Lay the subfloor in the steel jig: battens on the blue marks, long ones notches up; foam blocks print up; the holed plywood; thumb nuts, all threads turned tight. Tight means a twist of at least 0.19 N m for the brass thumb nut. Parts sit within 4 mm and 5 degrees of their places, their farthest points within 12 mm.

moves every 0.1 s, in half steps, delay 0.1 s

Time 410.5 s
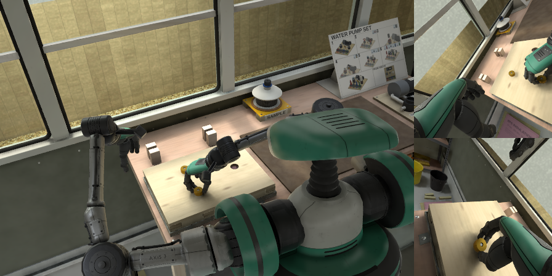C537 R481719476500600500413500549019t510530623i524565624m506562624r490542556l478542551e582666495 L432678471500600500485500401070t515496624i521411626m504410625r487410622l472408608e434677379

Rt502509497i500496499m500498499r500500499
Rt496500500i501499500m500504501r501499500
Rt496499500i500501500m500506502
Rt497499500m500506501
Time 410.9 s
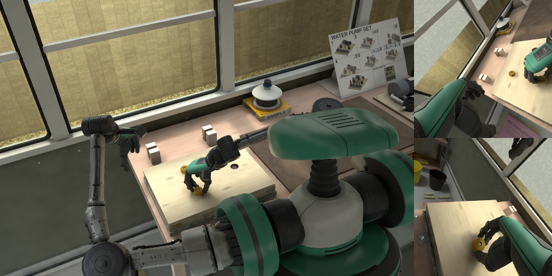C537 R481719476500600500413500549022t509527623i525566624m506562623r491542556l478542551e582666495 L431678471500600500485500401070t515496624i521411626m504410625r487410622l472408608e434677379

Rt499499499i500503500m500504500
Rt501495499i500506500m500506500r500500501l500499501
Rt505494501i500505501m500505501r500498503l500499503
R500502500t508493502i499505501m500505501r499499506l501498506
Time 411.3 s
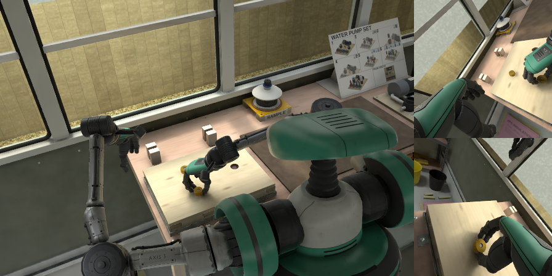C537 R481719476500600500413500549029t508525622i525570624m506568624r491542557l478541551e582666495 L431679471500600500485500401070t515496624i521411626m504410625r487410622l472408608e434677379

R500494500499498498500t509489502i499509501m500507501r499499504
R498486501499496498500t509490502i499509501l500499502
R495476510500488500500i500504501r500500502l500500502
R490472522501478502500t499501500i500499500l501499502
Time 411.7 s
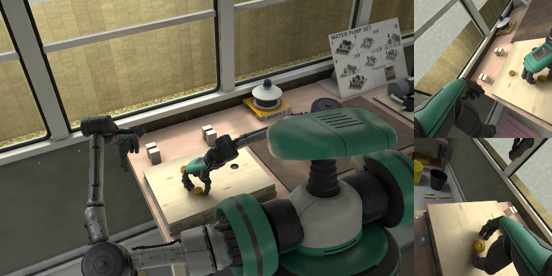C537 R480717476501600500412501547048t517514625i524579625m506575625r490541561l478539556e582665495 L431679471500600500485500401070t515496624i521411626m504410625r487410622l472408608e434677379

R484476538500462500500r500500502
R478484552500448500500t497504499r500500502l500500502
R474492562501440502500t499502500i500499500r500500502
R471496567501436502500r500500502
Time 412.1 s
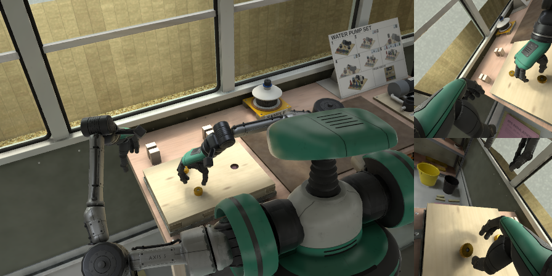C537 R477713484501600500402501521045t515517624i524577625m506576625r490540564l479539559e583669496 L431679471500600500485500401070t515496624i521411626m504410625r487410622l472408608e434677379

R471498567501434502500
R473500564501434502500e448520478
R475504557501440502500e439500468
R478508548502450501500e433490461
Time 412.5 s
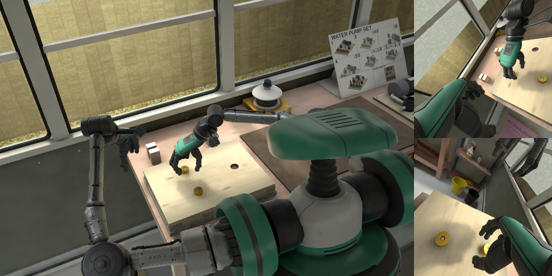C537 R471714497501600499403500476044t515517625i524576625m506576625r490540566l478539559e573673492 L431679471500600500485500401070t515496624i521411626m504410625r487410622l472408608e434678379

R485516534502466501500e448498463
R493524519502482501500
R498524509502492501500
R501518504t500503500i500497500m500498500
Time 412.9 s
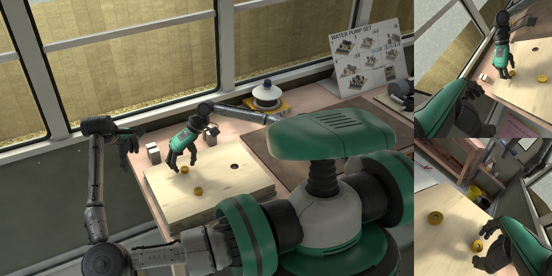C537 R468718503500600500410500456044t515517625i524576625m506576625r490540566l478539559e566674486 L431679471500600500485500401070t515496624i521411626m504410625r487410622l472408608e434678379

Rt500509500i500492500m500492500
Rt500512500i500488500m500489500
R500500500t500512500i500488500m501489500
Rt500504499i500498500m500499500
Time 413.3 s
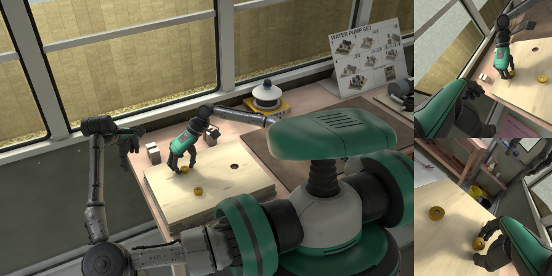C537 R468719503500600500410500456024t515527625i524567626m506566625r490540566l478539559e566675487 L431679471500600500485500401070t515496624i521411626m504410625r487410622l472408608e434678379

Rt501516494i499492497m500495497r500500498l501500499
Rt503532486i497485494m499489494r500500497l501500497
Rt504535484i497481493m499485493
R500498500500506500500t503525490i498484495m500492497r500500497
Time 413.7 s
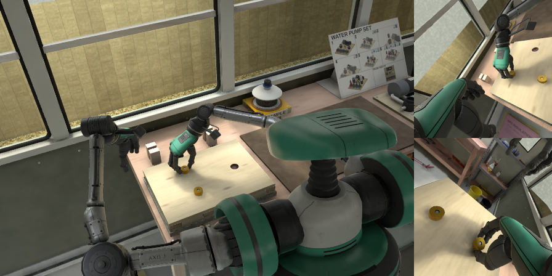C537 R469719504500600500410500456019t515531623i524568625m506562623r490540563l479539557e566675487 L431679471500600500485500401070t515496624i521411626m504410625r487410622l472408608e434678379

R498498501500538500500t505529488i498482494m500491496r500500497l501501498
R500498500500568500500t505533485i497479493m500489495l501501498
R499498498499556502500t505529487i497482494m500492496r500500497l501501498
Rt505533485i496480493m500490495l500500498
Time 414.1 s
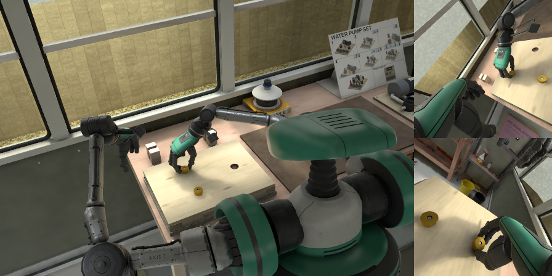C537 R469719504500600501401500484019t514531623i525567625m506562623r490540560l479540555e574673492 L431678471500600500485500401070t515496624i521411626m504410625r487410622l472408608e434678379

Rt505528488i497483494m500492496r500501497l500500498
R498498499500500500500t506532485i497481493m500490495l500500498e498490499
Rt506535483i497479492m500489495r500501498l500501498e498490499
hold
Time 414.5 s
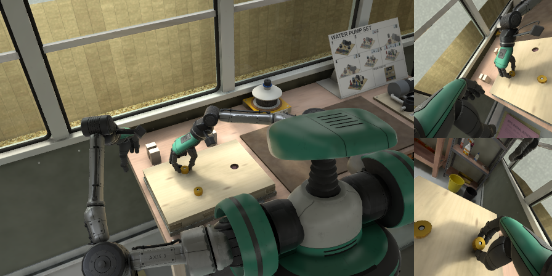C537 R469719504500600500401500488019t515531623i525567625m506562623r490541557l479540552e574671492 L431679471500600500485500401070t515496624i521411626m504410625r487410622l472408608e434677379

R497498497500500500500r499501499
Rt506534484m499489495l500501499
hold
R498498499500518500500t506532485i496481493m499490495r500501499
R498500499499552498500
